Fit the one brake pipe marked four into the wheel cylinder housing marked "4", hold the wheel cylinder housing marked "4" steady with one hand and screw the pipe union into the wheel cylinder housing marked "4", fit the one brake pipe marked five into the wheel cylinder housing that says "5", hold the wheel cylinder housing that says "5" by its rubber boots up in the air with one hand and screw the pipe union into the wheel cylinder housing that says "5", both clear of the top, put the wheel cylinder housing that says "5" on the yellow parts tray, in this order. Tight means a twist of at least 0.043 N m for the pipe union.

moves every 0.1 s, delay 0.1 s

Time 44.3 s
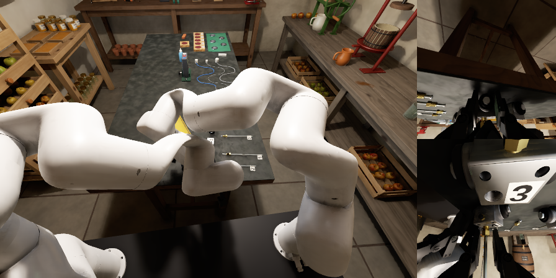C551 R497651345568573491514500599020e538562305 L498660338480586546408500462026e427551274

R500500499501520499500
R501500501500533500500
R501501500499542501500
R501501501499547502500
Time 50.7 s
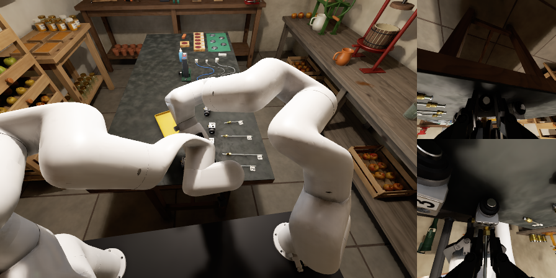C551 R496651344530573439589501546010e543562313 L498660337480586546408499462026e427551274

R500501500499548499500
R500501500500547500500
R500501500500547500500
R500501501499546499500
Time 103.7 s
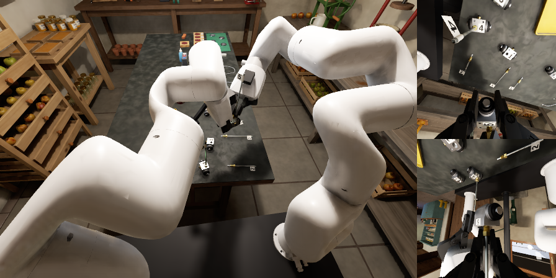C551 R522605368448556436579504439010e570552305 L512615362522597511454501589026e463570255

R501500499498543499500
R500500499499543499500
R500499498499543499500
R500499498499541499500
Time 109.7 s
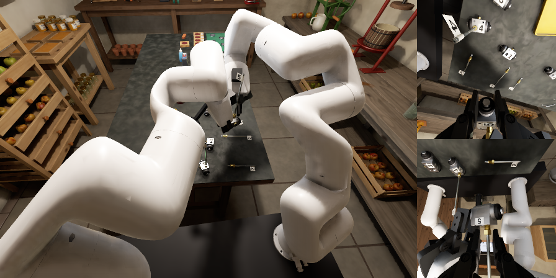C551 R521605368498558419600501498020e555566327 L512615362521597511454500589026e463570256

R502502500501501504480
R502501500500510503500
R501500500499521501500
R501500501499534500500
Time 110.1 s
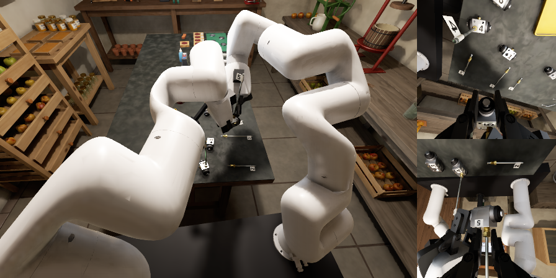C551 R522605368488558419599505489011e558563323 L512615362522597511454500589026e463570255

R501499500499545499500
R501498500498550499500
R501499500498550499500
R500499500498550499500
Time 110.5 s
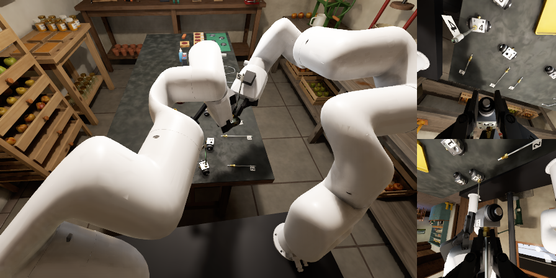C551 R522605368442556441573503432010e572551300 L512615362522597511454501589026e462570255

R501499499498550499500
R500499499498550498500
R500499498499549498500
R500499499499545499500
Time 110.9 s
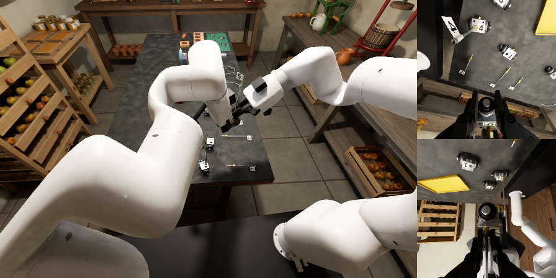C551 R522605368418557493509500400010e588553264 L512615362522597511454501589026e462570256

R500500499499541499500
R500500499500533499500
R500499499500525499500
R500500500500513500500
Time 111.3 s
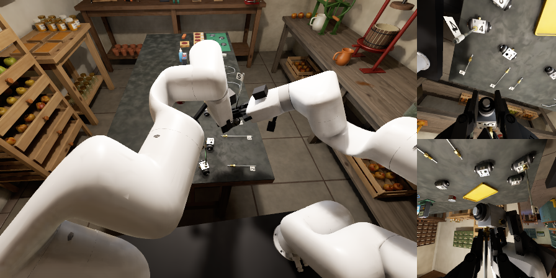C551 R522605368427558535456499410010e588563242 L512615362522597511454500589026e463570255

R500499500500502500510
R500499500499489499500
R499499500499476497500
R499500501499461495500
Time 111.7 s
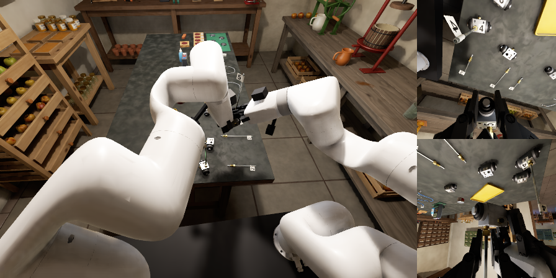C551 R522605368426559532460499409021e588560247 L512615361521597511454500589026e463570255

R499500501500449495500
R501501502500444495500
R501502501500442497500
R500501500499442499500
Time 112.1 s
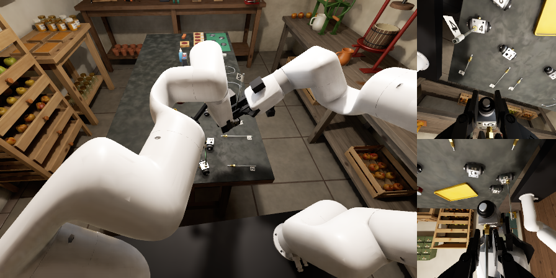C551 R521604368427565478530501405020e581549282 L512615362521597511454500589026e463570255

R500502500498441501500
R499502499496441502500
R499502500494444502500
R498502500493453501500
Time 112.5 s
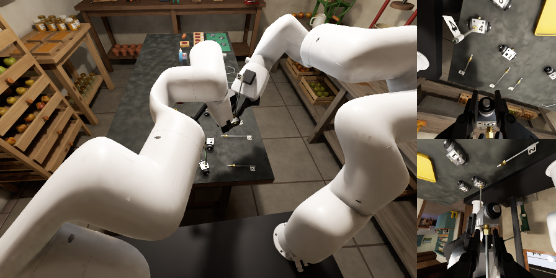C551 R522605368467564430591501458020e562558316 L512615362521597511454500589026e463570255

R499501500493465501500
R501500500496480500500
hold
hold
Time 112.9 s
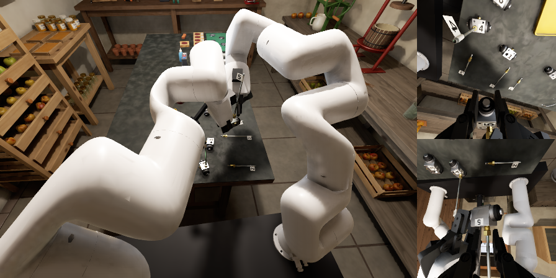C551 R522605368498559419600501499020e555566327 L512615362521597511454500589026e463570255

L501499500
hold
L500499500
R500500500500505502480
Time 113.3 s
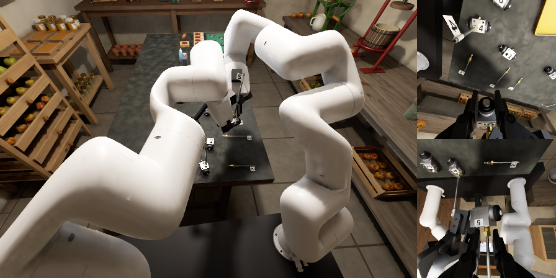C551 R521605368499558419600501499021e555566327 L512615362521597511454500589026e463570256

R501500500499513504500
R503500500499524504500
R501500500499535502500
R501499500499541500500
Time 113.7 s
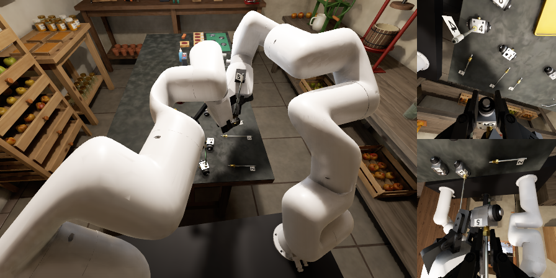C551 R522605368476557421597505475011e562559319 L512615362522597511454500589026e463570255

R501499500499544499500
R501500499499544499500 L501499499
R500500499499544500500
R500500499498544500500
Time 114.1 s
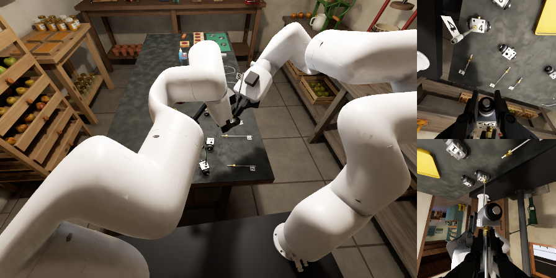C551 R522605368435556449563503422010e576550294 L512615362522597511454500589026e462570255

R500499499498544499500
R500499498499543499500
R500499498499541500500
R500500498499538500500
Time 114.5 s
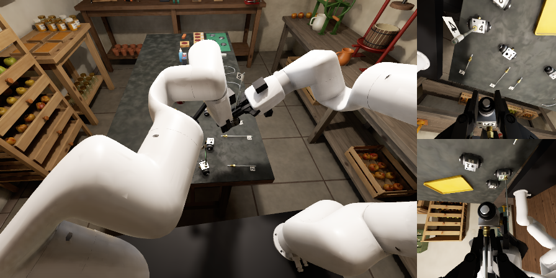C551 R522605368417556496505501400010e588553262 L512614362522597511454500589026e462570256

R499500498500536500500
R499500498500531500500
R499500499500524500500
R500500499500515500500
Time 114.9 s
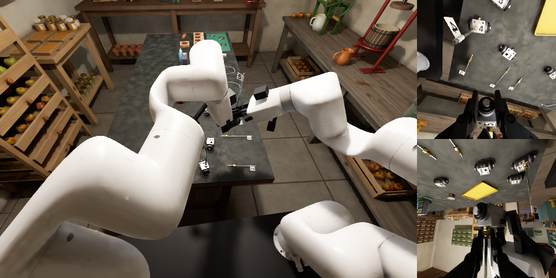C551 R522605368425556535458500409010e587563242 L512615362522597511454500589026e463570255

R500500499500507500500
R499500500500496499510
R498500500500483498500
R498499500499468496500
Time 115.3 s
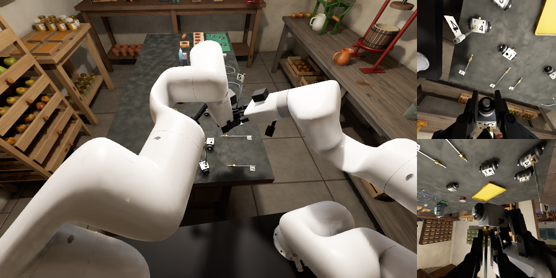C551 R521605367427557538455501411014e587562244 L512615362522597512454500589026e463570255

R500500501500454494500
R501500502501445494500
R502502502501443495500
R501501501500442497500
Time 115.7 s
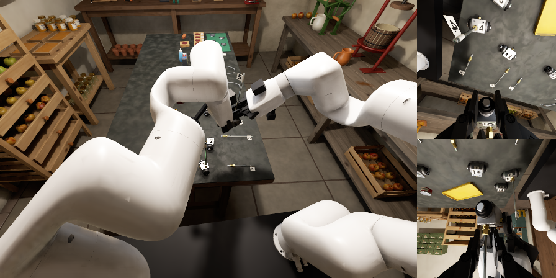C551 R521604368424563486520503402021e583550276 L512615362521597511454500589026e463570255

R500501500499442499500
R500502501498441500500
R500502500496441501500
R499501500494448501500
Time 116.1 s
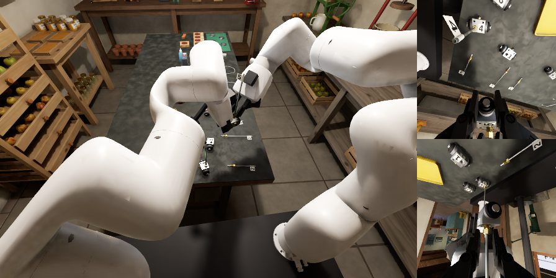C551 R522604368459565436586503449021e564555312 L512615362521597511454500589026e463570255

R499501500494459500500
R500500500496474499500
R500501500498488499500
R500501500499496500500
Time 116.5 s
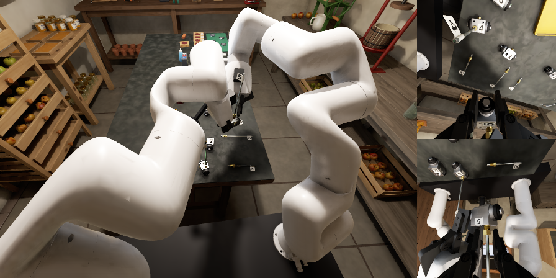C551 R521605368497560420600502498021e556565326 L512615362521597511454500589026e463570255

hold
hold
R501500500498510502480
R502501500497522503500
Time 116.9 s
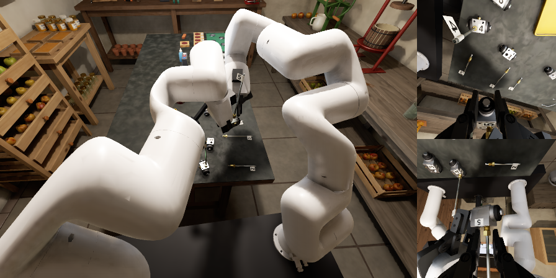C551 R521605368497560420600503498021e557564325 L512615362521597511454500589026e463570255

R504501501498535502500
R500499500498545501500
R501498500498550500500
R501499500497551499500
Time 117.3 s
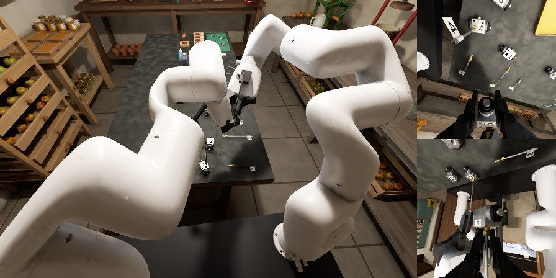C551 R522605368454556432584504446010e568553308 L512615362523597511454500589026e462570256

R500499499498551499500
R500499499498550499500
R500499499498549499500
R500500499499548498500
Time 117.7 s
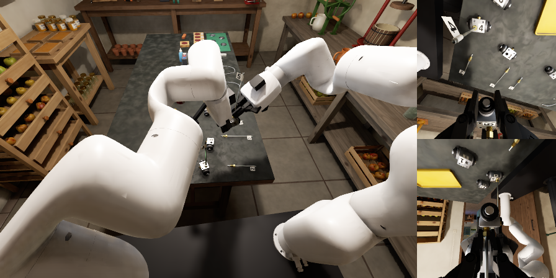C551 R522605368420556478526500404010e584550273 L512615362522597511454501589026e462570256

R499500498499546498500
R500500498499542499500 L502501499501500501500
R500500499499534499500 L501501500
R500500499500524499500 Le503504498
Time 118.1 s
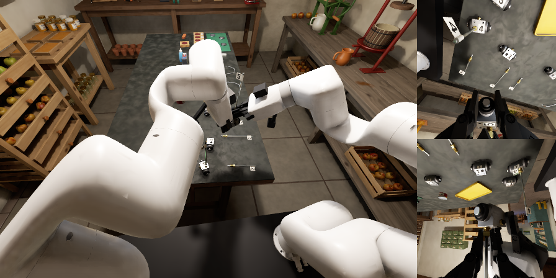C551 R522605368423558529464499407010e587561245 L512615362522597511454500589026e463570256

R500500500500513500500
R500500499500503500510
R499499500500489499500
R498499500499476497500
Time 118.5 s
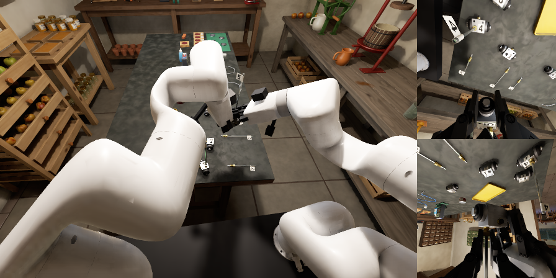C551 R522605368429558539452499412014e587563243 L512615362521597511454500589026e463571255

R500500502499461496500
R500500501499449495500 L500499500
R502502502500444495500
R501502500500442497500
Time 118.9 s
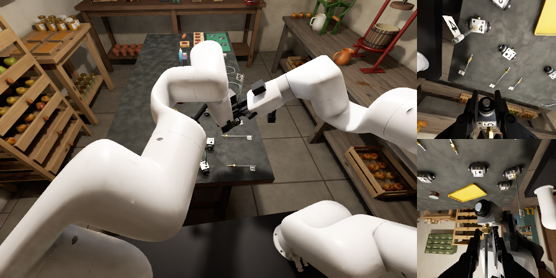C551 R521604368423563493510501401020e584550273 L512615362521597511454500589026e463571255

R501501500499442499500
R500501501498441501500
R499502500496441502500
R499502500494443502500
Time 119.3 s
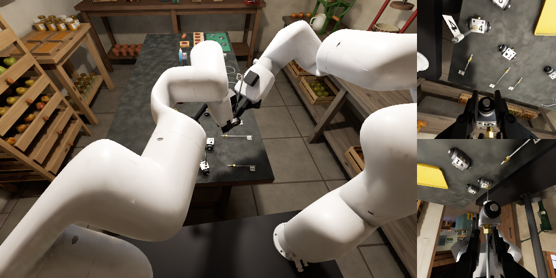C551 R521604368454564439580501440020e566554309 L512615362521597511454500589026e463571255

R499502500493453501500
R499501500494465501500
R501500501496481500500
R500500500498493500500
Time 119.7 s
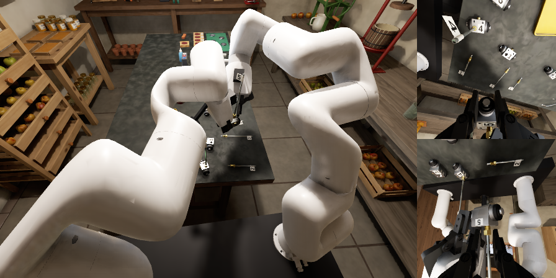C551 R521605368496559419600501496020e556566327 L512615362521597511454500589026e464571255

L500499500500500499500
hold
R499501500500501500480
R501501500500510502500
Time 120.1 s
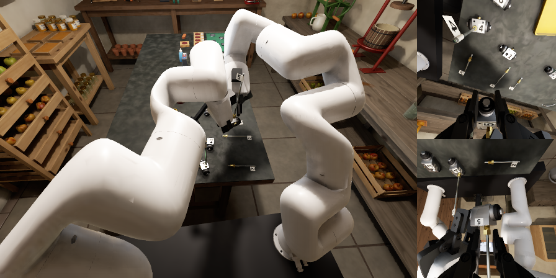C551 R521605368498558419600501498020e556566328 L512615362522597511454500589026e463571255

R502501499500521504500 L500499500
R503501500500534503500
R500500500499544501500
R501499500498549500500
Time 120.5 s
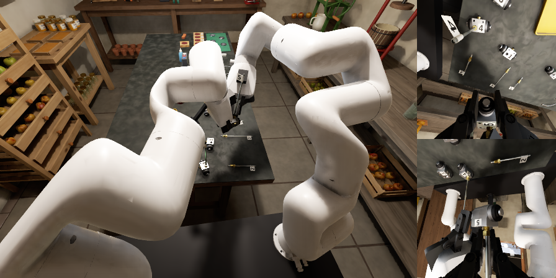C551 R522605368467557425592504462010e565556314 L512615362522597511454500589026e463571255

R501499499498550499500
R500500499498550498500
R500500499498550498500
R500500499498549499500
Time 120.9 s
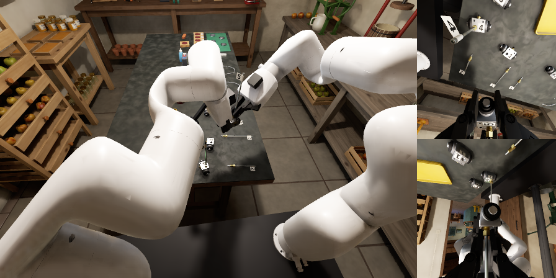C551 R522605368425556465543501410010e581549282 L512615362523597511455501589026e463570256

R500500498499548499500
R499500498499545498500
R499500498499541499500
R500500499499533499500
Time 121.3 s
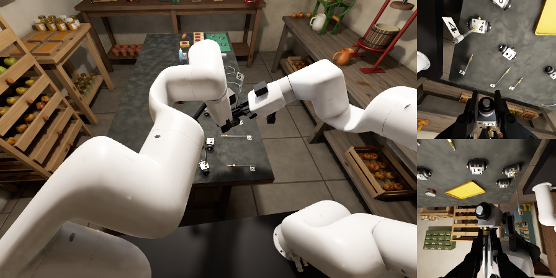C551 R522605368420558518477499403010e587559250 L512615362522597511455501589026e463571256

R500500499500525499500
R500501499500513500500
R499501499500503500510
R499500500500489498500
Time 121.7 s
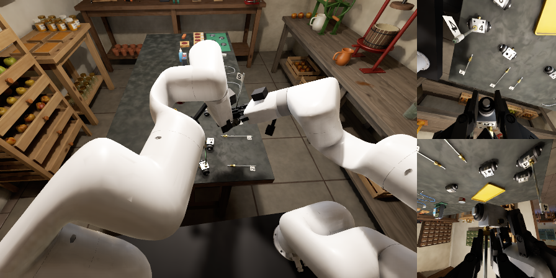C551 R522605368429558541449499414011e586564240 L512615362522597511454500589026e463571255

R498499500499476497500
R499499501499461496500
R500500501499449495500
R502501502500443496500
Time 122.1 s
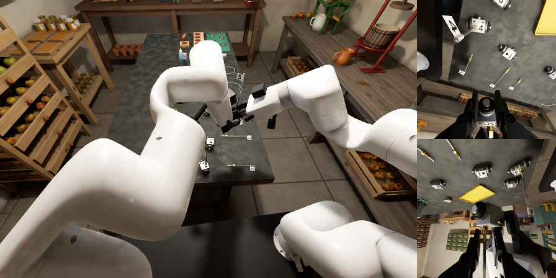C551 R521604368422562509489500401020e586553262 L512615362522597511454500589026e463571255

R502502501500441497500
R500501501500441499500
R499501501498441501500
R499501500496442502500
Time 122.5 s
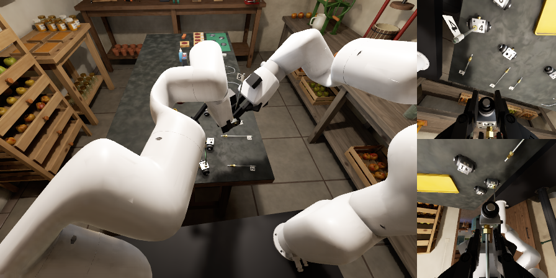C551 R521605368442565450566501425020e571551301 L512615362522597511454500589026e463571255

R499502500494443502500
R499502499493453501500
R500501500494465501500
R501500500497481500500
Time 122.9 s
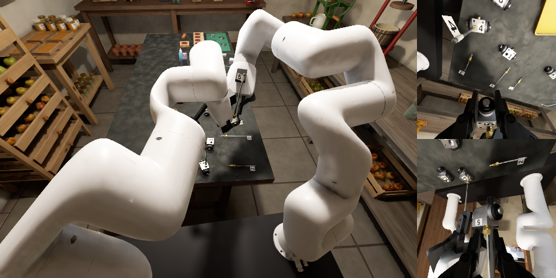C551 R521605368490560420599501488020e557564326 L512615362522597511454500589026e463571255

hold
R500500500499498500500
hold
hold
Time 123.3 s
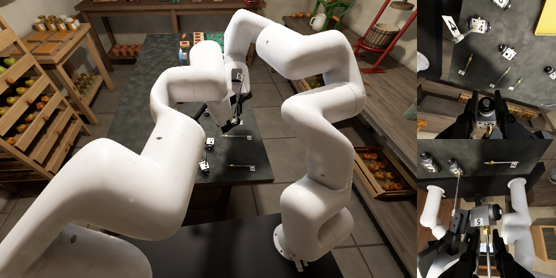C551 R521605368499558419600501499020e555567328 L512615362522597511454500589026e463571255

R501500500500500503500
R502501500500502506480
R502501500500510504500
R501500500499519501500
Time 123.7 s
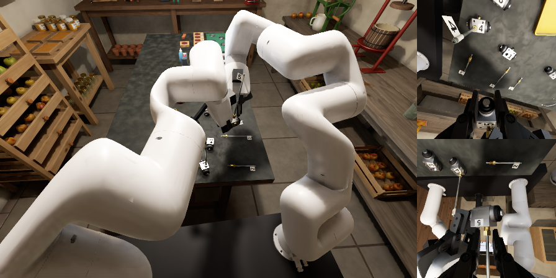C551 R522605368494558419600506497012e558564326 L512615362522597511454500589026e463571255

R500500499499530500500
R500500499498538499500
R501499499498543499500
R500499499498544499500
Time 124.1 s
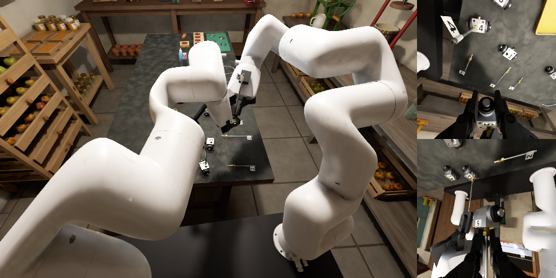C551 R522605368458556429588505452010e567554311 L512615362523597511455500589026e463571255

R501499499498544499500
R500500499499543499500
R500500499499543499500
R500499498499543499500
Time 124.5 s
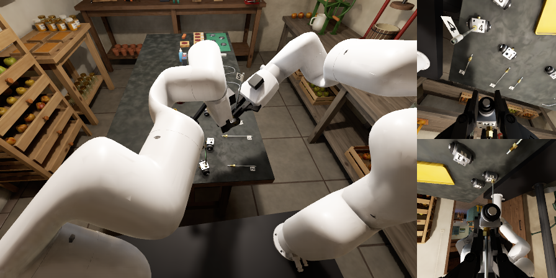C551 R522605368424556467541502409010e581549281 L512615362523597511455501589026e463570256

R499499498499540500500
R499499498499538500500
R499500498499537500500
R499500498499534500500
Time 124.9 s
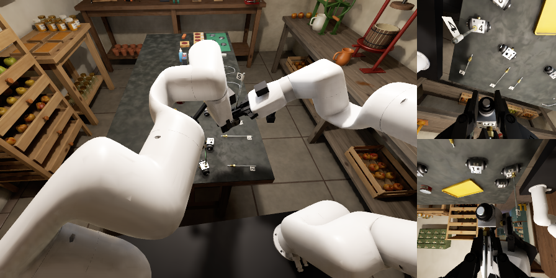C551 R522605368418556514484500401010e587557252 L512615362522597511455500589026e463571256

R499500498500527500500
R499500499500520500500
R499500499500511500500
R499500499500501499510
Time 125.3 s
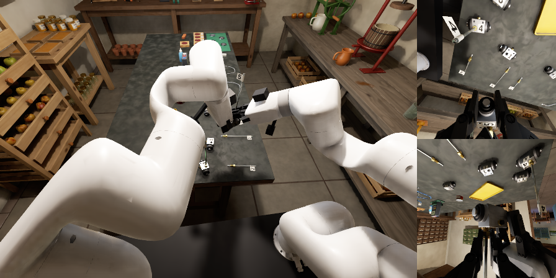C551 R522605368429556542450500414010e585565239 L512615362522597511454500589026e463571255

R499500500500488498500
R498499500500476497500
R499499501500461496500
R499499501500449494500
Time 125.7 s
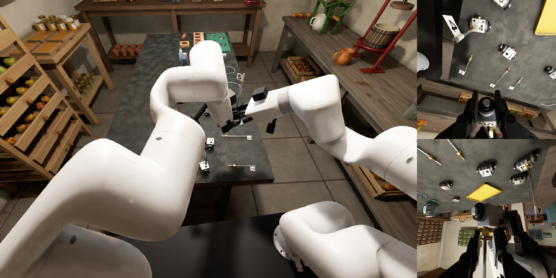C551 R521605367423559525471501404021e586557252 L512615362522597511454500589026e463571255

R502502502501444494500
R501501501501443496500
R501501501500442498500
R500502501499442500500
